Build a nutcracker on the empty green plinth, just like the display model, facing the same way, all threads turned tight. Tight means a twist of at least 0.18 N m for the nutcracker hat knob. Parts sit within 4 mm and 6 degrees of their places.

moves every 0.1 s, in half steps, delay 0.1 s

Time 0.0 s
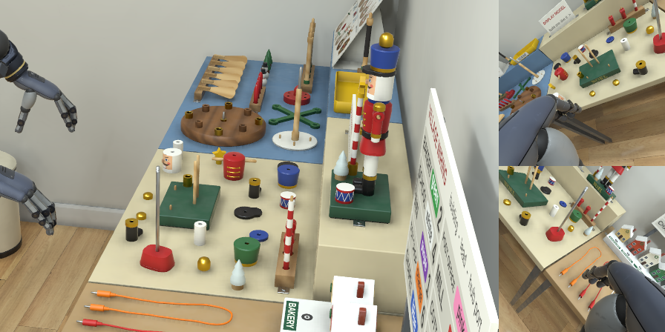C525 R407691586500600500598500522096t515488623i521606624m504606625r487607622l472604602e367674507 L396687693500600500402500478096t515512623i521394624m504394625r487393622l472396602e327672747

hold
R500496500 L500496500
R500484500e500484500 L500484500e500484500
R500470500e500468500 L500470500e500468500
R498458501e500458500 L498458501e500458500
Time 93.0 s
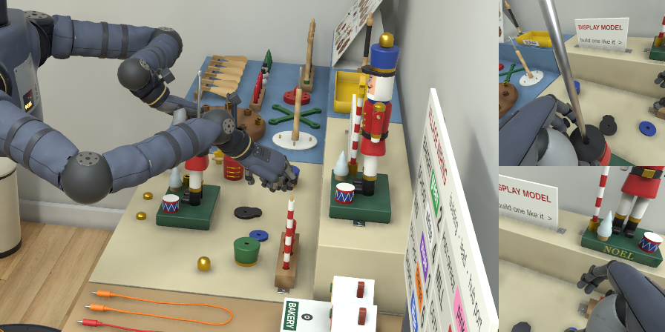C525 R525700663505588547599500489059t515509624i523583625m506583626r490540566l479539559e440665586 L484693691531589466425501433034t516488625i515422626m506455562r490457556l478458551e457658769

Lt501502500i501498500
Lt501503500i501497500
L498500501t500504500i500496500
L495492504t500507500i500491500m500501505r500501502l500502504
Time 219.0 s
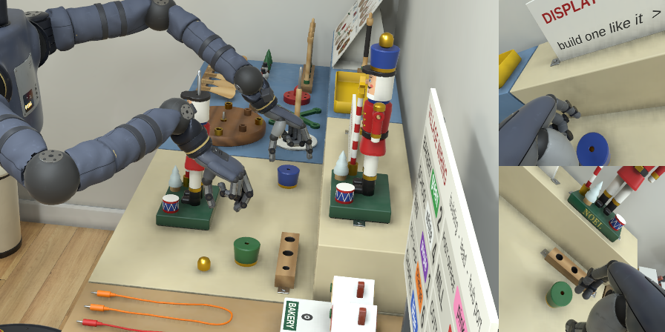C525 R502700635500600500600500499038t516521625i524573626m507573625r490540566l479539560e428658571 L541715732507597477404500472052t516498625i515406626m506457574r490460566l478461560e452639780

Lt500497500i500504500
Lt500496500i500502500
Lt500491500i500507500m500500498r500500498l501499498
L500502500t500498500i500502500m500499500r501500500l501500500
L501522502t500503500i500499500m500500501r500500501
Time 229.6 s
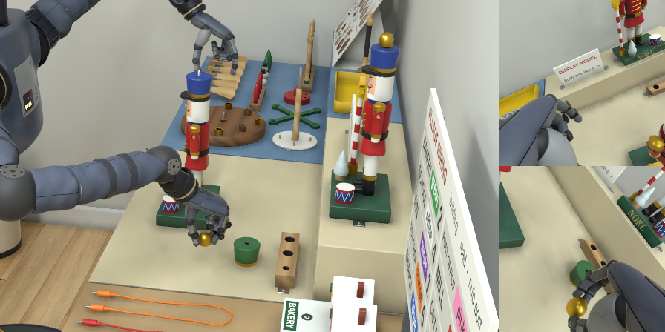C525 R493711627501600500586500551021t515527625i524564625m507562626r490541558l479540552e413659561 L491658727500597476400500501047t515496624i515411625m506457574r490460566l478461560e422614806

R501396528501468502500t501509498i499495499l500501499
R501398534500466500500t501511497m499495498r500501499e530466514
R501404539500464500500t501509498r500501499l500501499e534468518 L500500500
R501412543500462500500t501508498m500496498e541470526
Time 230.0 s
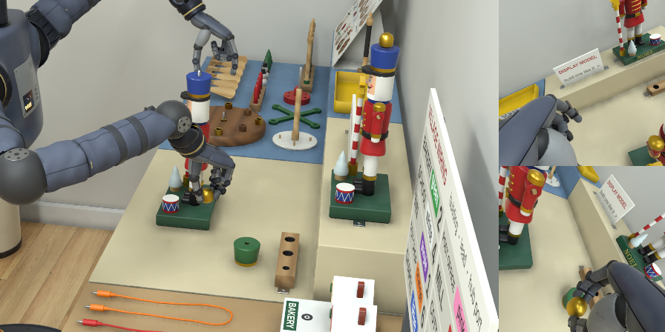C525 R493688635500600500570500572021t515527624i524564626m506562626r490542556l478541551e419652563 L492658727500597476400500501047t515496624i515411625m506457574r490460566l478461560e422615806

R500418546501462502500
R499422550501464502500r500501500
R498422557500464500500m500497499
R494422563500464500500
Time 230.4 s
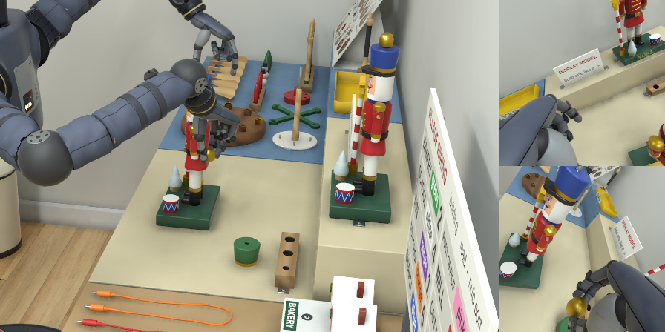C525 R493671646500600500546500589021t515527624i524564626m507562625r490543556l478542551e429646571 L492658727500597476400500501047t515496624i515411625m506457574r490460566l478461560e422614806

R492422568500464500500
R489424572500464500500
R487428577500468500500e547460565
R484432581500470500500e541456567
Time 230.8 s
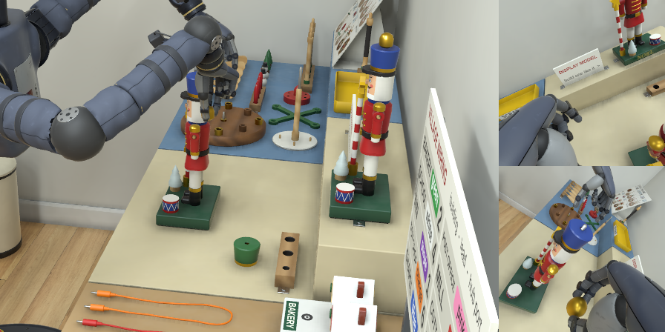C525 R490654662500600500521500598021t515527624i524564626m507562625r490543556l478542551e440639584 L492658727500597476400500501047t515496624i515411625m506457574r490460566l478461560e422614806

R481436584500472500500e536456570
R482440586500472500500
R482448586500470500500
R480458582500466500500
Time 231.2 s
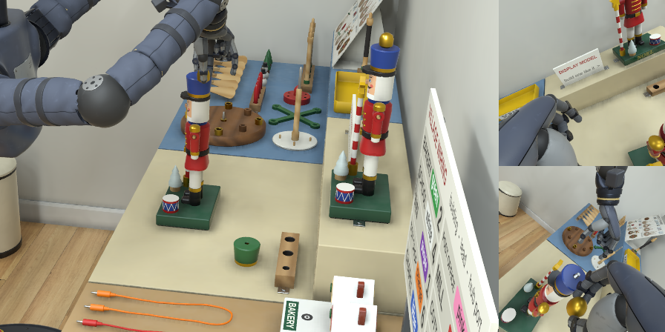C525 R486641680500600500499500600021t515527624i524564626m507562625r490543556l478542551e448630602 L492658727500597476400500501047t515496624i515411625m506457574r490460566l478461560e422614806

R485484563500466500500
R491506541502468499500
R494510518503480501500
hold
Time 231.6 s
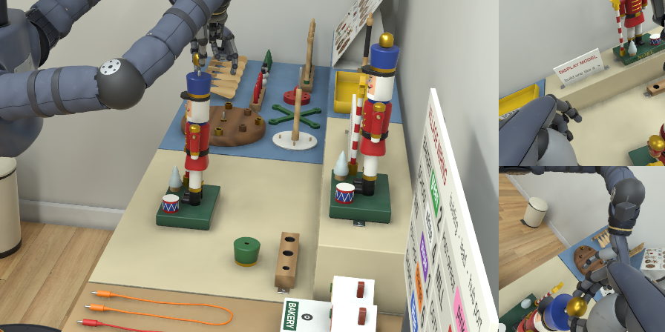C525 R484640691500600500476500597021t515527624i524564626m507562625r490543556l478542551e451630613 L492658727500597476400500501047t515496624i515411625m506457574r490460566l478461560e422614806

R499500498500500500500
hold
hold
R500508500
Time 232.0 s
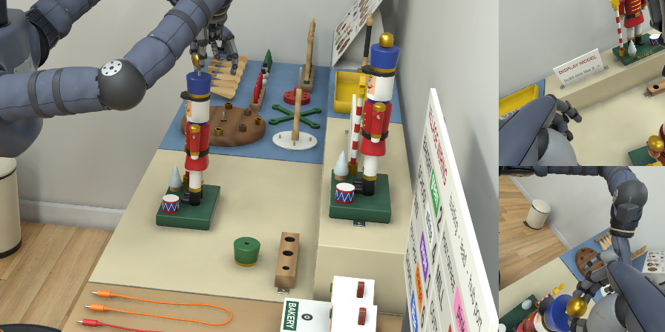C525 R484640691500600500476500597021t515527624i524564626m507562625r490543556l478542551e451630613 L492658727500597476400500501047t515496624i515411625m506457574r490460566l478461560e422614806

R502518499
R501522497
R501520497
R500512500
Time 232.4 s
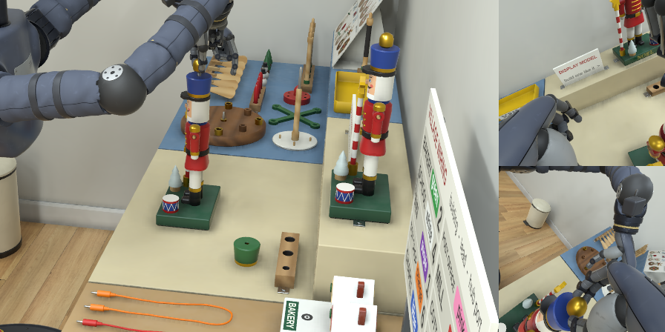C525 R484644690500600500476500597021t515527624i524564626m507562625r490543556l478542551e452632612 L492658727500597476400500501047t515496624i515411625m506457574r490460566l478461560e422615806

hold
hold
hold
hold
R500500500497504499500
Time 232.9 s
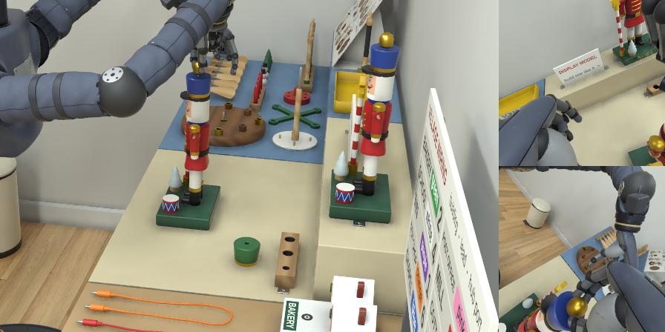C525 R484644690500600500476500597021t515527624i524564626m507562625r490543556l478542551e452633612 L492658727500597476400500501047t515496624i515411625m506457574r490460566l478461560e422615806

R500500500497522499500e492490482
R500500500500544500500
R499500498500568500500
R499500498499586498500e475470450
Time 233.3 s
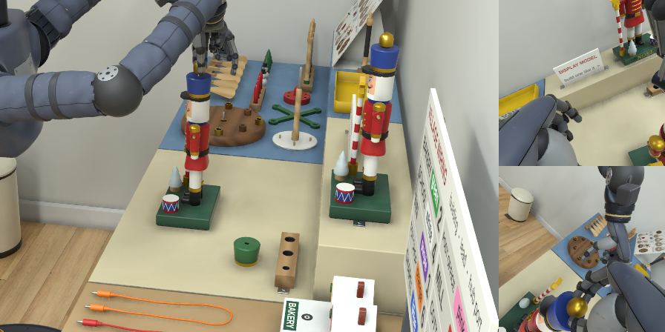C525 R484644690500600499508501600021t514527624i524563626m507562625r490543556l478542551e449630605 L492658727500597476400500501047t515496624i515411625m506457574r490460566l478461560e422615806

R500502500501594497500t501509498i499494498
R500502500502594499500t501510498m500496499
R500500500500594500500t502512498i499494498e477442497
R502500499500594500500t503512497
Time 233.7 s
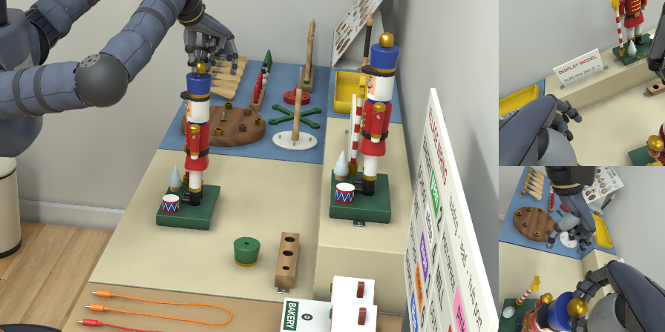C525 R484644690500600499571501570021t513527624i524563625m507562626r490543556l478542551e444620600 L491658727500597476400500501047t515496624i515411625m506457574r490460566l478461560e422614806

R502502499500594500500
R500502500500594500500m499495498e489440552
R500500500499596498500
R501500502499596498500
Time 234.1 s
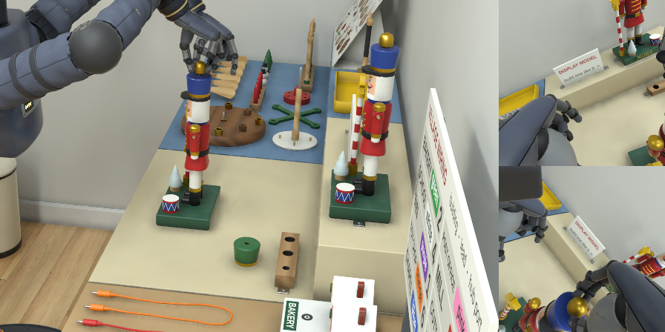C525 R484644690500600499600500506020t514527624i524563625m506562626r490543556l478542551e441607610 L491658727500597476400500501047t515496624i515411625m506457574r490460566l478461560e422615806

R501500502500594500500
R500502500500594500500e490458589
R499502498500594500500
R498500501500592500500
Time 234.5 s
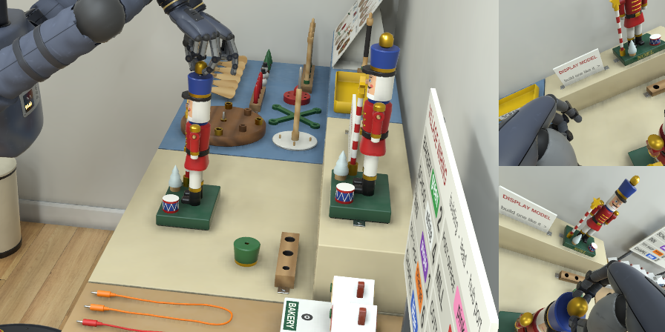C525 R484644690501600500579499439020t514527624i524563625m506562625r490543556l478542551e440599628 L492657727500597476400500501047t515496624i515411625m506457574r490460566l478461560e422614806

R498500501500578500500
R500500500500558500500e495498554
R499500498500530500500t503509498m500496499
R497500499500510500500t503508498m500497499
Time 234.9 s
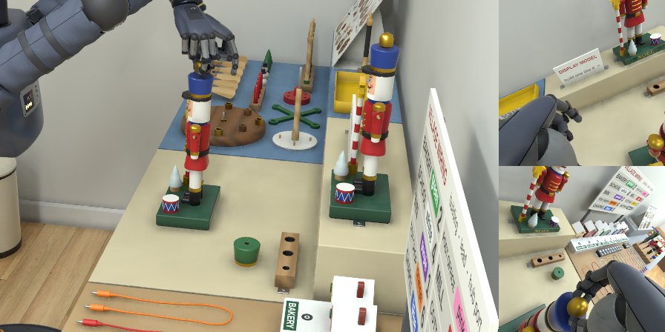C525 R484644690501600499545499411021t514527624i524563625m506562626r490543556l478542551e440599639 L492658727499597476400500501047t515496624i515411625m506457574r490460566l478461560e422615806

Ri499495499
hold
Rt502506499i499496499m500498499
R500500500500498500500t501502500i500499500m500499500
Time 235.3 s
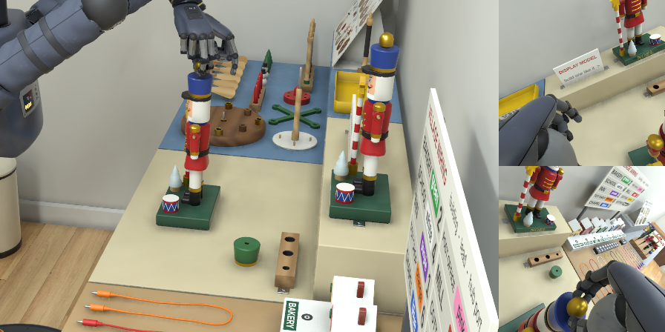C525 R484644690501600500544499410021t514527624i524563625m506562626r490543556l478542551e440600640 L492658727500597476400500501047t515496624i515411625m506457574r490460566l478461560e422615806

R500500500501492502500t500499500i500501500m500501500
R501500502501470502500t500498500i500502500m500502500e495490478
R501500502501444502500t500497500i500503500m500504500e483474459
R500500500500422500500t500496500i500504500m500505500
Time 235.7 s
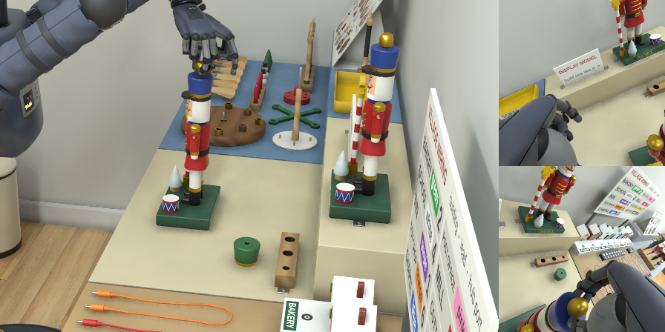C525 R484645690500600500564500423026t514524624i524565626m506564626r490543556l478542551e438597635 L492658727500597476400500501047t515496624i515411625m506457574r490460566l478461560e422614806

R500498500500408500500t500495500i500506500m500510500r500498503l501498502e493496416
R500500500501402502500t501498500i500505500m500507500r500497504l500499503
R502500499501402502500r500498507l501498505
R502500499502402499500l500499503
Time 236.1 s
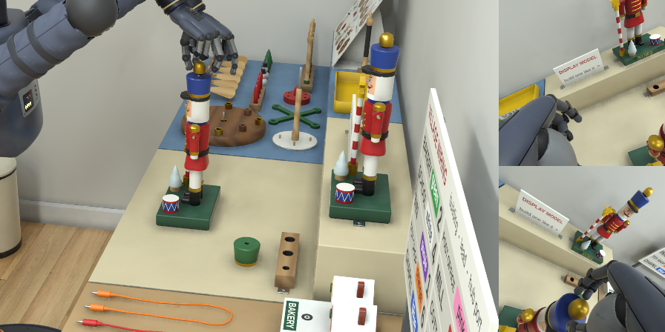C525 R484644690499600499599501485037t515521624i524571626m506573626r490540561l478540554e438600616 L492658727500597476400500501047t515496624i515411625m506457574r490460566l478461560e422615806

R500500500502402499500m500499500r500500504l501498503
R498500501503402501500r500500502l501499503
R498500501501402502500r500500502
R500500500501402502500
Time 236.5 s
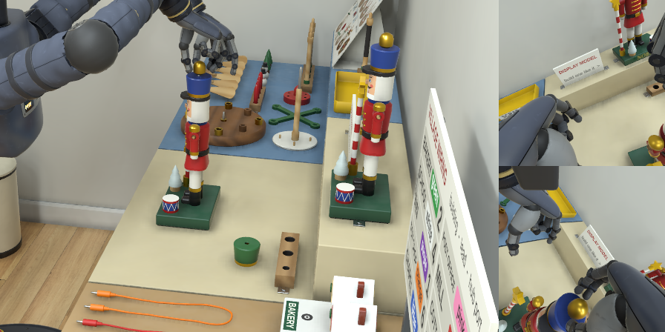C525 R484644690500600499582501557036t515521624i524572626m506572626r490540565l479539558e441613601 L491658727500597476400500501047t515496624i515411625m506457574r490460566l478461560e422615806

R501502502503400501500r500500501l500500501
R501502502503400501500e526558506
R500500500501402502500
R498500501500402500500
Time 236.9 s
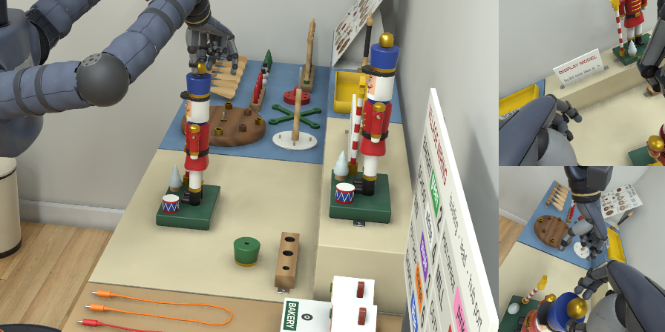C525 R484644691499600499522501598036t515521624i524572626m506572626r490540566l479539559e447625602 L492658727500597476400500501047t515496624i515411625m506457574r490460566l478461560e422614806

R498502501500406500500t500504500i500495500m500495500
R500500500500428500500t500505500i500494500m500494500
R500500500500456500500t500505500i500494500m500494500
R497500499500480500500t500504500i500494500m500494500
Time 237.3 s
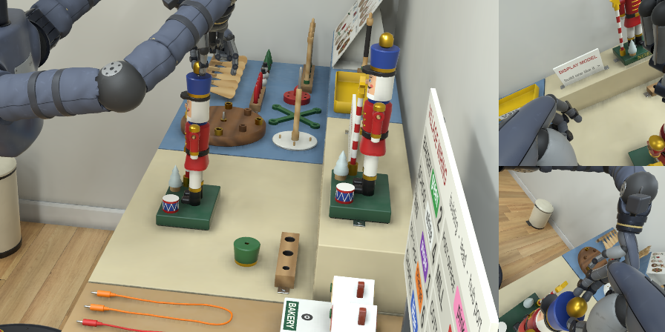C525 R484644691500600500468500595026t515525624i524566626m506566626r490540566l479539559e452630613 L492658727500597476400500501047t515496624i515411625m506457574r490460566l478461560e422614806

R497500499t500504500i500494500m500494500
Rt500499500i499498500m500494500
hold
Rt500506499i499496499m500498499
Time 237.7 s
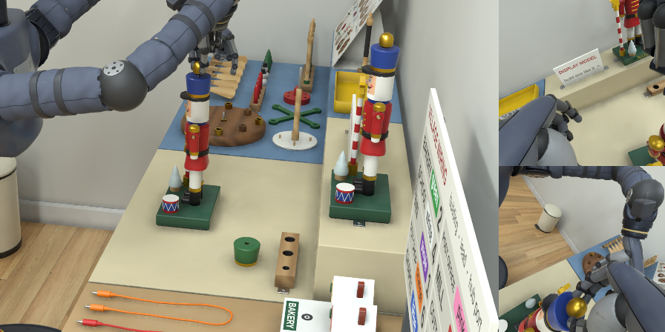C525 R484644691500600500466500594023t515524625i524563626m506561626r490540566l479539559e452630614 L492658727500597476400500501047t515496624i515411625m506457574r490460566l478461560e422614806

R500500500500504500500t501512498i500494499m500498498r500500497l500501498
R500500500500522500500t501510498i500496499l501500497e493494479
R501500497500546500500t501509498i499495498m500497498r500500497l501500497
R499502498499570498500t501509498r500500497l501501498
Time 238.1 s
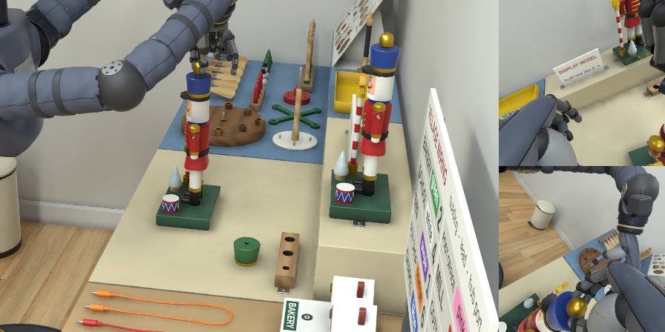C525 R484644691499600500483500599021t514526624i524563626m506561625r490540563l479539556e451629610 L492658727500597476400500501047t515496624i515411625m506457574r490460566l478461560e422614806

R500500500499588498500t502509498i499494498r500500497l500500498e471470443
R500500500500596500500t503510498m500496499r500500497l500500498
R500500500500598500500t503511497i499493498r500500497l500500498e466446466
R500500500502598499500t503510498i499494499l500501498
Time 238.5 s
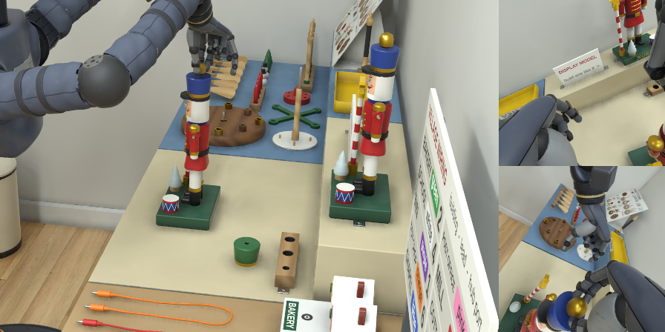C525 R484645690500600499551501586020t514527624i524563625m506561625r490540560l479539554e444621600 L492658727500597476400500501047t515496624i515411625m506457574r490460566l478461560e422615806

R501500502502600499500t503511497m500496498r500501498l500501498
R500500500500600500500t503512497i498493498m500495498r500501498e479430533
R500500500500598500500l500501499
R501500502500598500500t504512497r499501499l500501499
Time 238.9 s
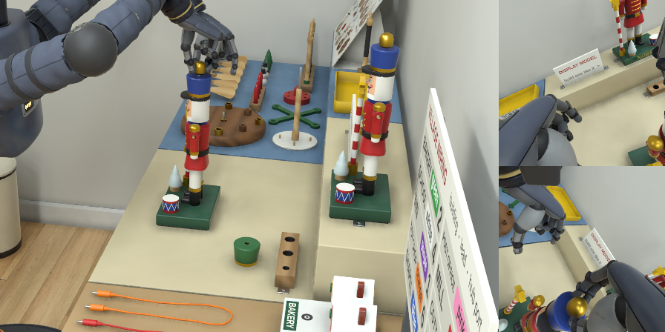C525 R484645690500600500596500529020t514527624i524563626m506561625r490541557l479540552e439607605 L492658727500597476400500501047t515496624i515411625m506457574r490460566l478461560e422614806

R501500502498600501500e490446584
R500500500498600501500
R500500500498600501500r500501499l500501500
R498500501498600501500e498482598
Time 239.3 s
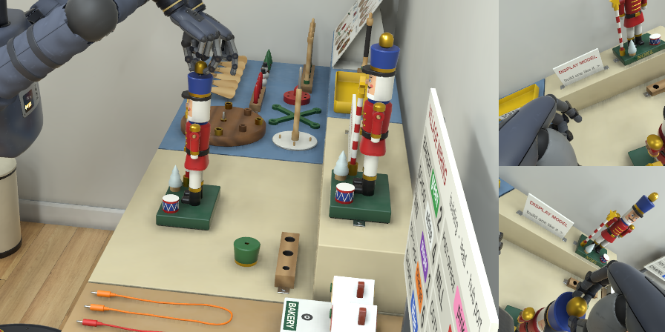C525 R485645690500600501590500456020t515527624i524563626m506561625r490542557l478541551e438598623 L491658727500597476400500501047t515496624i515411625m506457574r490460566l478461560e422615806

R497502499498596501500e495486596
R497500499498580501500
R496500502498558501500
R498500501499532503500
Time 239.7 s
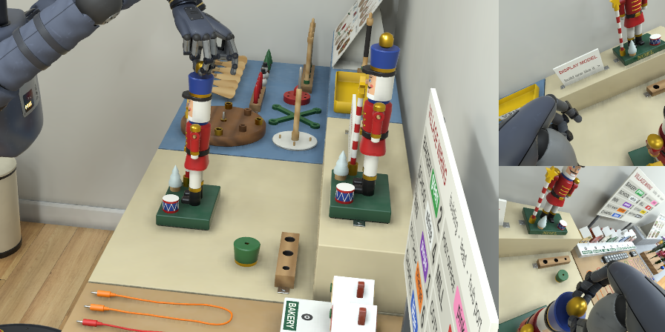C525 R484645690501600500549500413020t515527624i524563626m506561625r490542556l478542551e438597639 L492658727500597476400500501047t515496624i515411625m506457574r490460566l478461560e422614806

Rt503508498i499494498m500497499r500501500
hold
hold
R500500500500498500500t502508499i499495499m500498499
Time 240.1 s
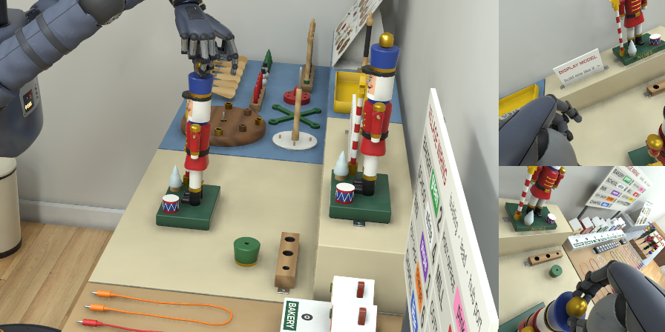C525 R484645690499600500545500411021t515526624i524563626m506561625r490543556l478542551e438597641 L492658727500597476400500501047t515496624i515411625m506457574r490460566l478461560e422614806

R500500500500492500500t501503500i500498500m500499500
R500500500500470500500t500499500i500501500m500501500
R498500501502444499500t500498500i500502500m500502500e485478454
R500500500502422499500t499497500i500503500m500503500
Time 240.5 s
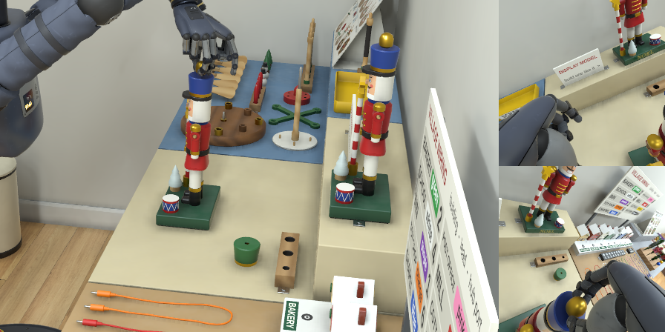C525 R484645690500600500564500423024t516525624i524565626m506562625r490543556l478542551e437595635 L492658727500597476400500501047t515496624i515411625m506457574r490460566l478461560e422615806

R499498498500408500500t499496500i500504500m500504500
R500500500500402500500t500494500i500507500m500510500r500498503l501498502
R501500502502402499500t500496500r500499504l500499503
R501500502502402499500t500499500m500505500r500499504l501498505
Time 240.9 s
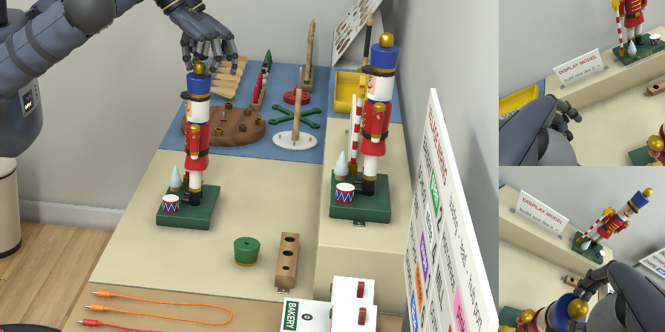C525 R484645690500600500599500485037t515519625i524571626m506571626r490542559l478541553e437599616 L492658727500597476400500501047t515496624i515411625m506457574r490460566l478461560e422615806

R500500500500402500500t500502500l500499503e507548419
R500500500501402502500r500500502
R498500501501402502500r500500502l500500502
R500500500503402501500i499500499
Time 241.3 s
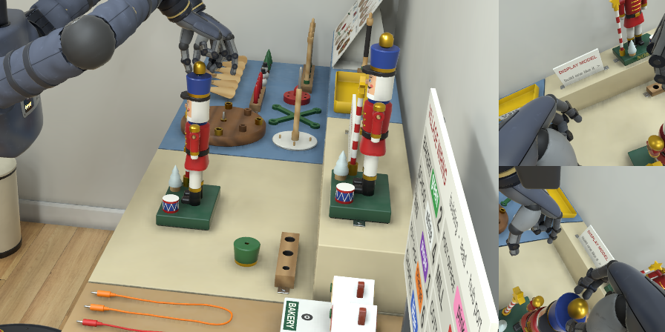C525 R484644691500600499582501557036t515521625i524572626m506572626r490542562l478540556e440611601 L491658727500597476400500501047t515496624i515411625m506457574r490460566l478461560e421615806

R501500502503402501500r500500502e523564484
R502500499501402502500r500500502l500500502
R500502500500400500500
R499502503500400500500r500500502
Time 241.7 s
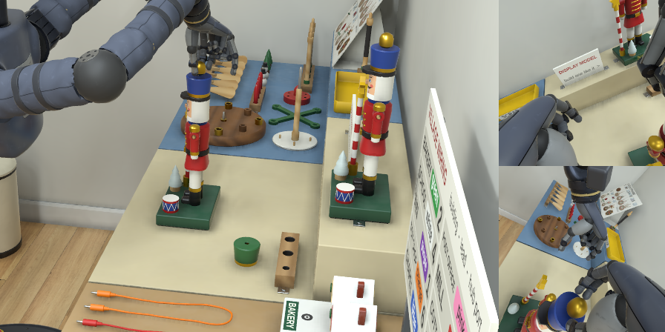C525 R484644690500600500521500598036t515521625i523572625m506572626r490541564l478540559e446624602 L492658727500597476400500501047t515496624i515411625m506457574r490460566l478461560e422615806

R499500503500406500500t500505500i500497500m500495500r500499502l501499501e530528561
R498500501500430500500i500496500
R497500499500456500500t500505500m500494500
R497500499500480500500t499502500i500496500m500494500
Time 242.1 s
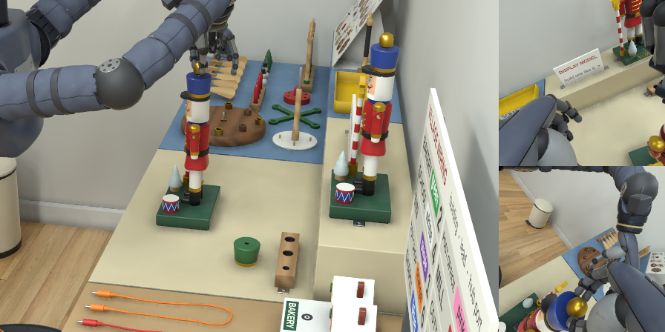C525 R484645691500600500468500595028t516525625i523569625m506567626r490541566l479539560e451629612 L492658727500597476400500501047t515496624i515411625m506457574r490460566l478461560e422614806

R500500500500494500500t499499500i500496501m500494500
Rm500494500
Ri500495500m500500499
Ri500493499
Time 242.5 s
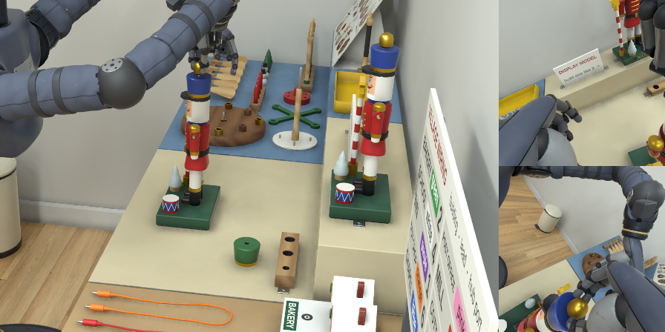C525 R484644691500600500465500594025t515524625i523564626m506562626r490541566l479539560e451629613 L492658727500597476400500501047t515496624i515411625m506457574r490460566l478461560e422614806

R499500498500504500500i500493499
R499500498500524500500t500504499i500499500m500499500
R502502499500546500500t501510498i500498499m500496499r500500499l500501499
R502500499500570500500t502514497i499497498m500495498r500500497l501500497e477478445
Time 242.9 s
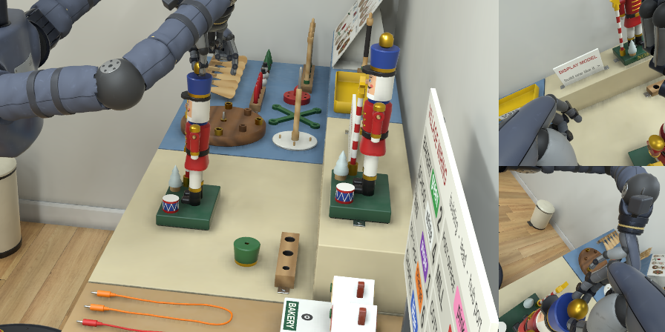C525 R484645691500600500483500598022t514525624i524562626m506563625r490541566l479539560e450629609 L492658727500597476400500501047t515496624i515411625m506457574r490460566l478461560e422615806

R500500500500588500500i499495498l501500497
R499500498500596500500t502509498m500496499r500500497l501500497
R500498500500598500500t502510498m499495499r500500497l501500497
R500500500500600500500i499494498r500500497e466432491
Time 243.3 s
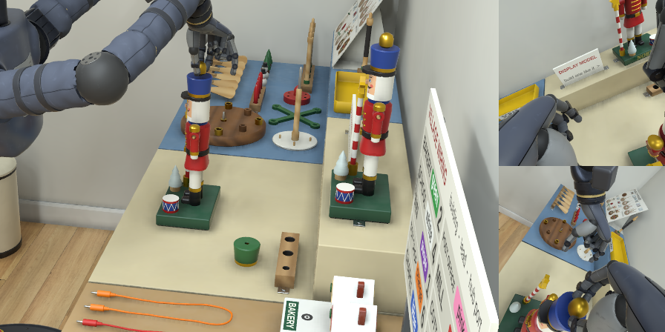C525 R484645691500600499550501586021t514527624i524562625m506562625r490540562l479539556e443619599 L491658727500597476400500501047t515496624i515411625m506457574r490460566l478461560e422614806

R500500500502600499500t502511497r500500497l500500498
R500500500500598500500m500495498r500500497l500500498
R502500499500598500500l500500498
R502500499500600500500r500501497l500501498e484436570
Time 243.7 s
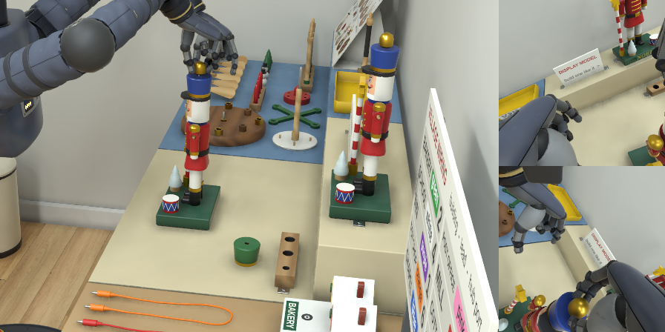C525 R484645690500600500596500529020t514527624i524562625m506562625r491540559l479539553e438605605 L491658727500597476400500501047t515496624i515411625m506457574r490460566l478461560e422614806

R500498500500600500500
R500498500500598500500
R500500500500598500500t503511498r499501499l500501499e495470596
R497500499498600501500
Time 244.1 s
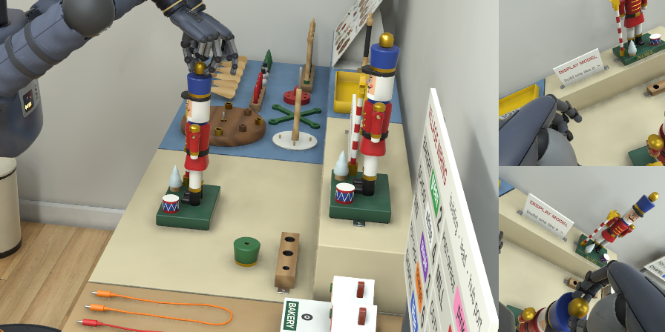C525 R485645690500600501590500456020t514526624i524562625m506562625r490541557l479540552e436595624 L492658727500597476400500501047t515496624i515411625m506457574r490460566l478461560e422614806

R497498499498596501500
R498498501500578500500r500502499l500501500e514518570
R498500501500558500500
R499500498500532500500t502507499i499495499m500497499
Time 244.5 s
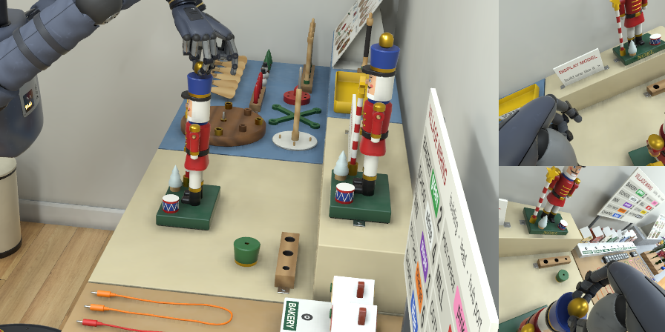C525 R484645690501600500549500413021t515527624i524562625m506562625r490543556l478542551e438597639 L492658727500597476400500501047t515496624i515411625m506457574r490460566l478461560e422615806

hold
hold
R498500501t502508498
Rt502507499i499496499
Rt501503500i500498500m500499500
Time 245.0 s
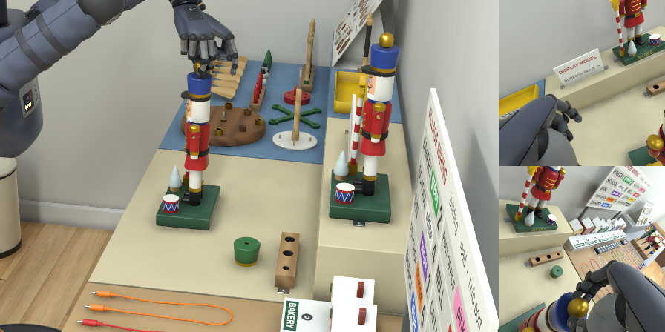C525 R484645690501600500545500411021t515526624i524562625m506562625r490543556l478542551e438598640 L492658727500597476400500501047t515496624i515411625m506457574r490460566l478461560e422615806

R500500500501496502500t500499500i500501500m500501500
R500498500501474502500t500498500i500502500m500502500
R500498500500450500500t500497500i500503500m500503500e490482461
R500498500500426500500t500496500i500504500m500504500e484478442
